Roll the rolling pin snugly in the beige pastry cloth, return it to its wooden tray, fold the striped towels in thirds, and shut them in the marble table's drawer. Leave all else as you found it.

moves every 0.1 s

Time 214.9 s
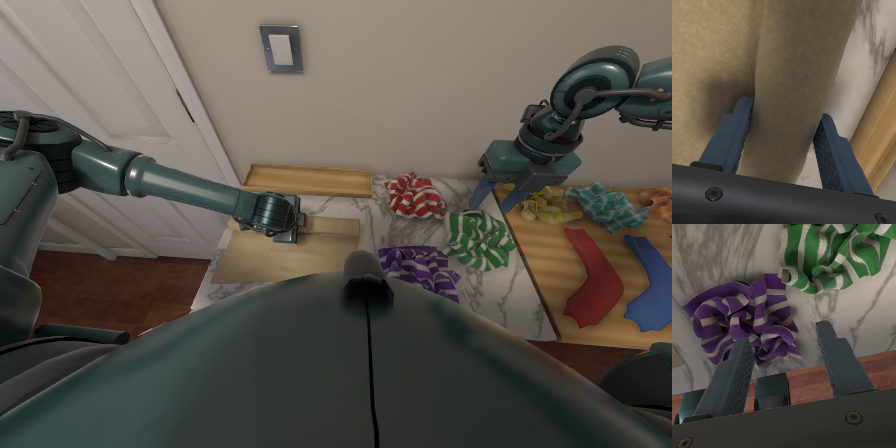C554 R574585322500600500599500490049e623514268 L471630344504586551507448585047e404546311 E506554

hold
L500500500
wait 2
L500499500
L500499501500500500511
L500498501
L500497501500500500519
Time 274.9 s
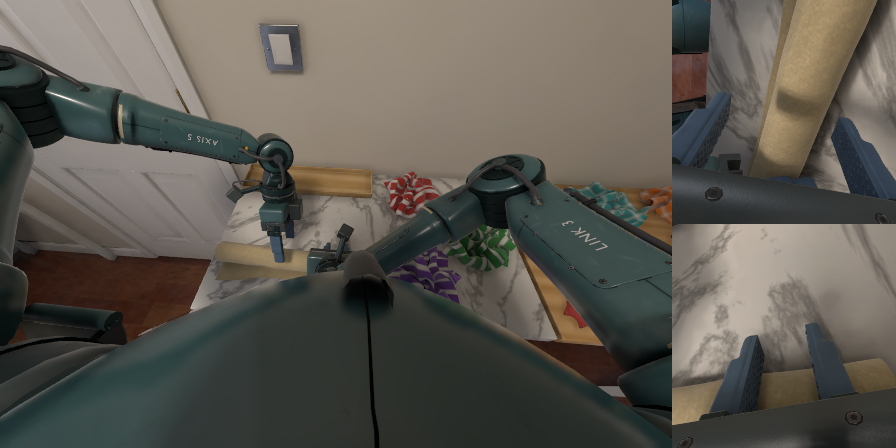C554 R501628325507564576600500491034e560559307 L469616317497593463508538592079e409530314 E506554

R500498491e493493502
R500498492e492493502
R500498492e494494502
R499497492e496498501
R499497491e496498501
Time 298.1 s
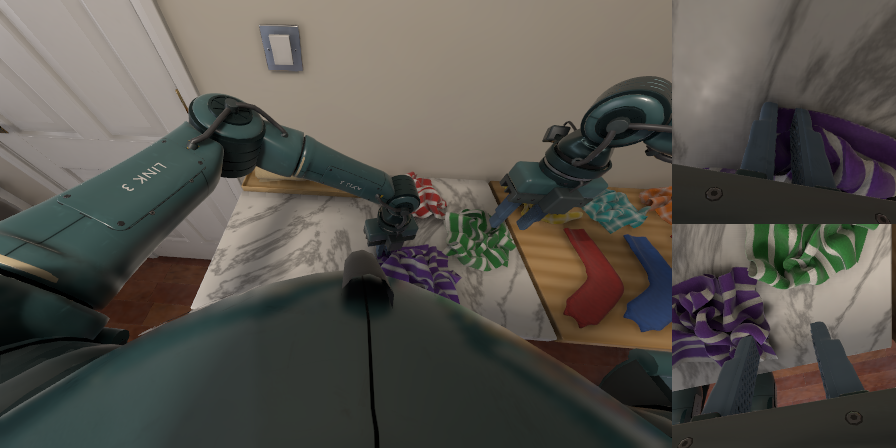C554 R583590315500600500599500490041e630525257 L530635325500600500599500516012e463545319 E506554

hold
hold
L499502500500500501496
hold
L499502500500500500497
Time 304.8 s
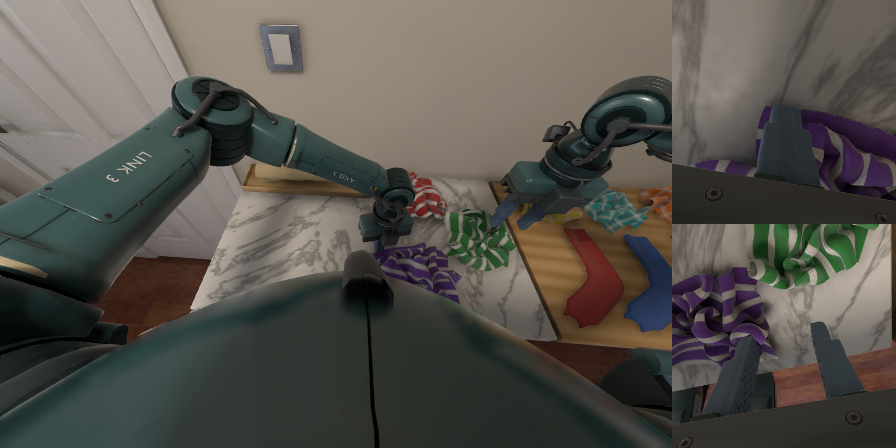C554 R583590315500600500599500490041e630525257 L526631325500600500598500519000e460541320 E506554

L499505490500494500500
L500506493
L500506497
L500505499
L500504500
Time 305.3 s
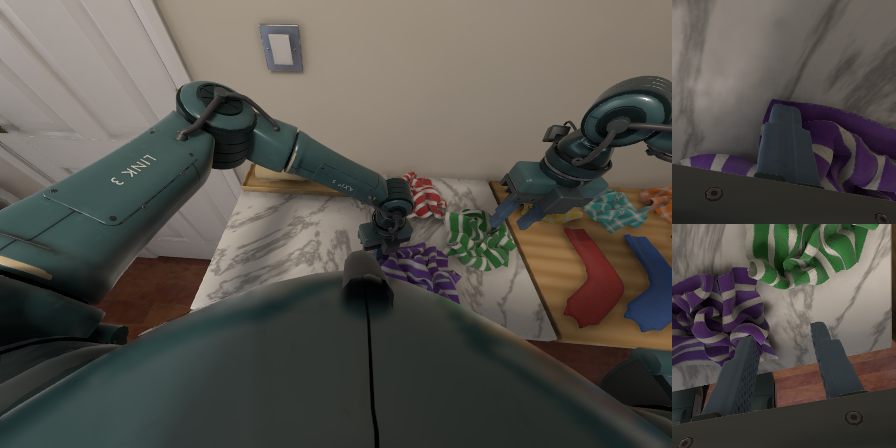C554 R583590315500600500599500490041e630525257 L526634322500600500597500525000e461542320 E506554

L500503500
hold
hold
L497502504
L494502508
L491502511
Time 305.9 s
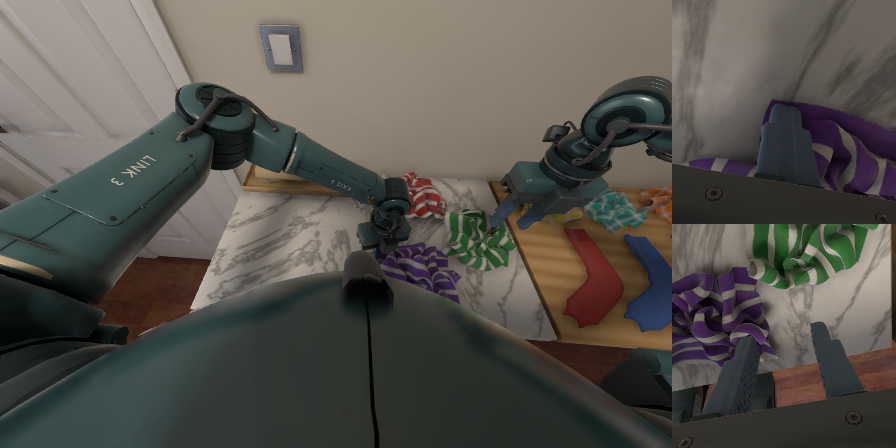C554 R583590315500600500599500490041e630525257 L525634323500600500597500524000e460542320 E506554

L491502511
L491502510
L491502510
L491502511
L491502511
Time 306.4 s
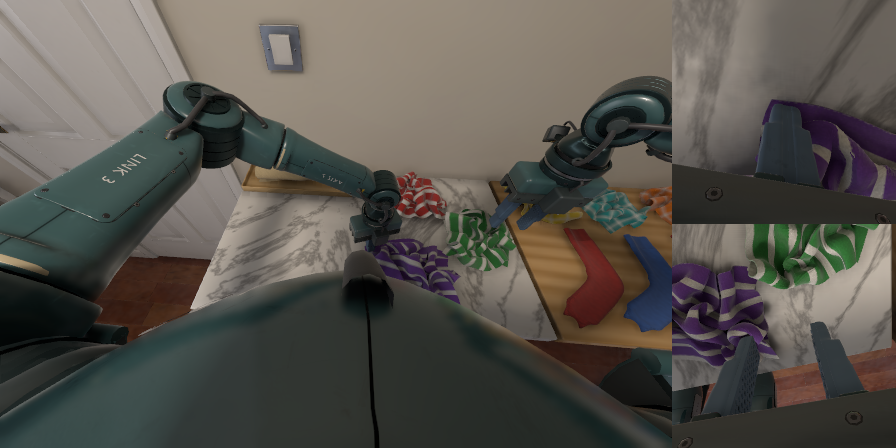C554 R583590315500600500599500490041e630525257 L521634328500600500597500525000e456542321 E506554

L491502511
L492501510501500501510
L496499507
L499496505500500500520
L502494503500500500500
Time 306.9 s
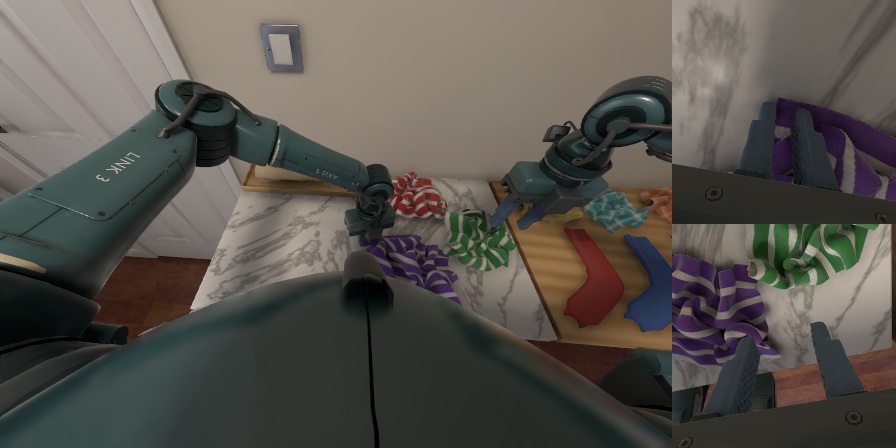C554 R583590315500600500599500490041e630525257 L518634332500600500597500525018e454542321 E506554

L502493503500500500512
L502493502
L502494502
L501496501
hold
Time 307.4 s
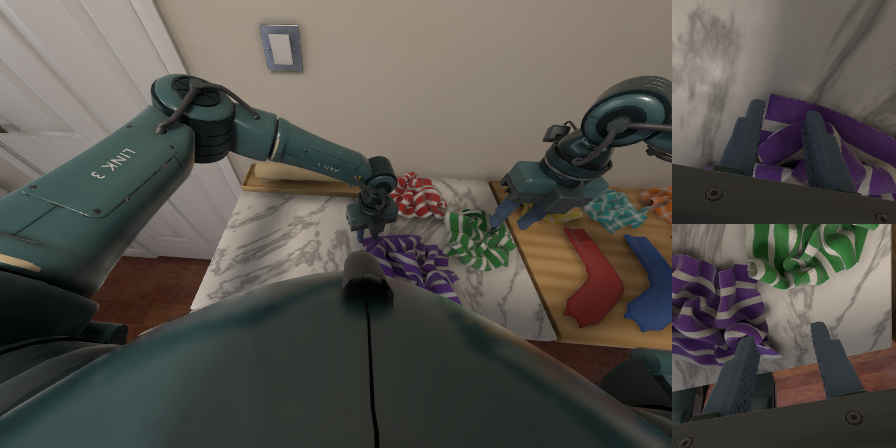C554 R583590315500600500599500490041e630525257 L519631333500600500597500525030e454541321 E506554

L500500500
hold
L501501500
L503502501
L505503503500500500497
L506503504
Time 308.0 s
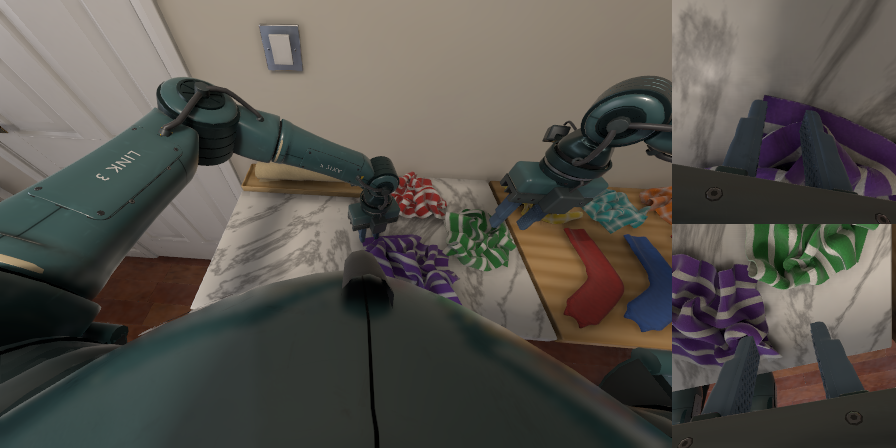C554 R583590315500600500599500490041e630525257 L521631334500600500597500525027e455541321 E506554

L505503503
L503504502
L502505500
L501505499
L500504498
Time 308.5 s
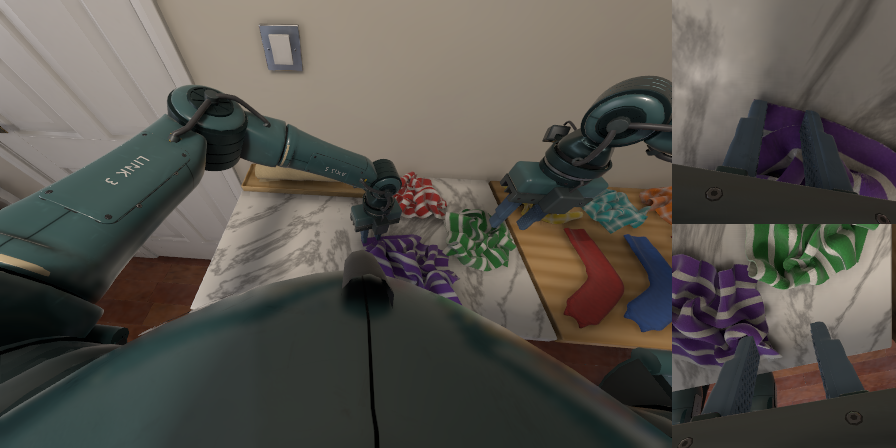C554 R583590315500600500599500490041e630525257 L522634334500600500597500525027e457543321 E506554

L500504499
L500504499
L500503499
hold
hold
L500502500500500501496
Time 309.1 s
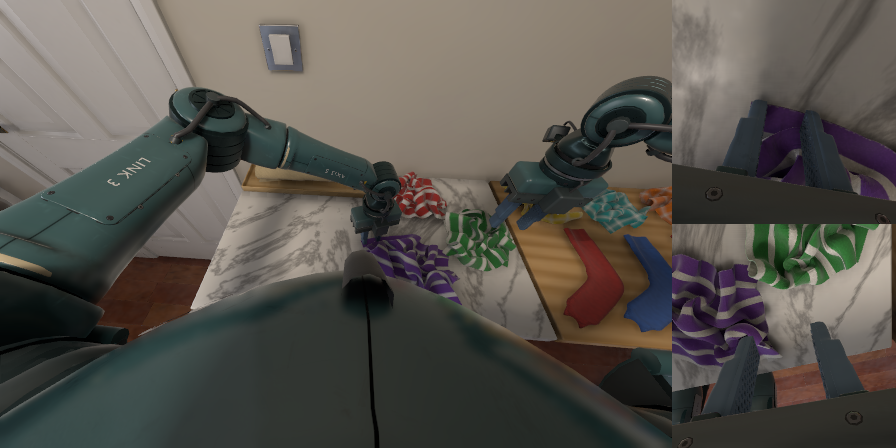C554 R583590315500600500599500490041e630525257 L522634334500600500597500525027e458544321 E506554

hold
hold
hold
L499502499500500500496
hold
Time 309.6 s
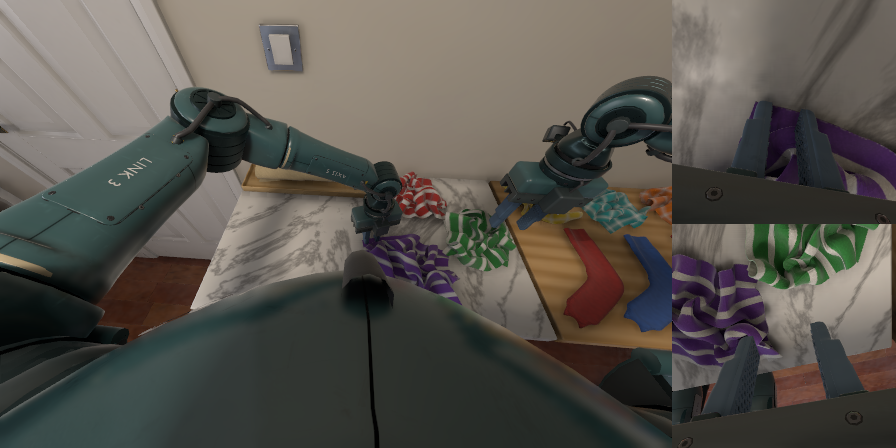C554 R583590315500600500599500490041e630525257 L523634334500600500597500525020e458544320 E506554

hold
hold
L499502500500500501495
hold
hold
hold
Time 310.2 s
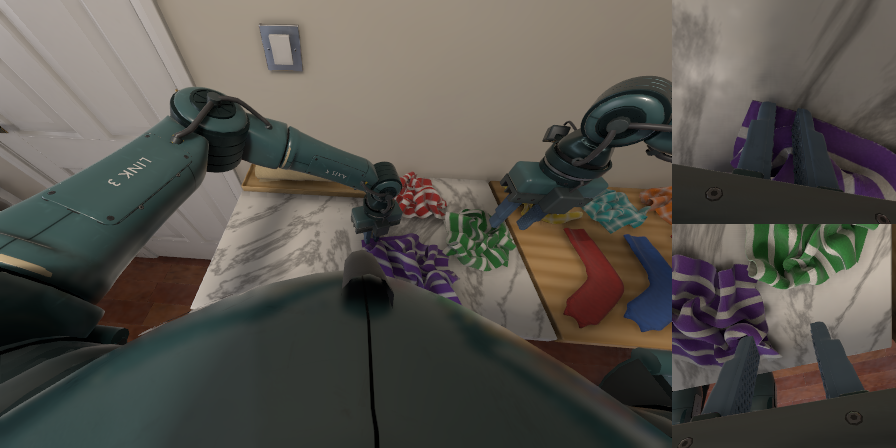C554 R583590315500600500599500490041e630525257 L523634334500600500597500525015e458544321 E506554

L499502500499500500497
hold
hold
hold
L498502500500500501496
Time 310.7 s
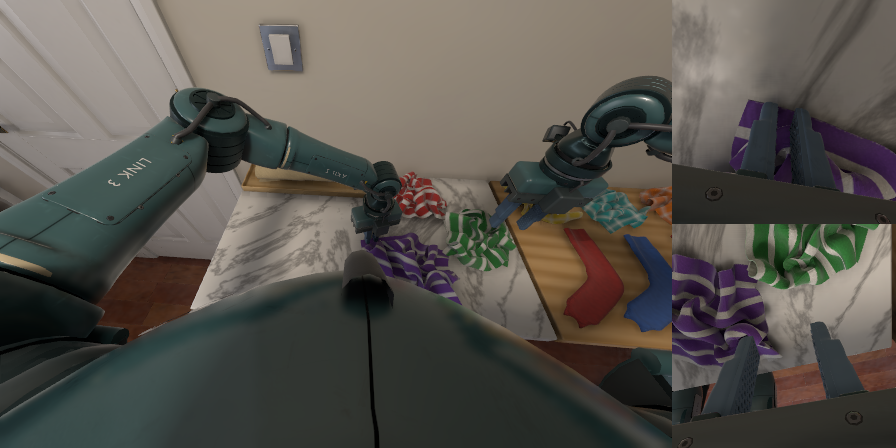C554 R583590315500600500599500490041e630525257 L523634334501600500597500525012e458544321 E506554

hold
L499502500500500501497
L499502500
hold
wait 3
L498497500
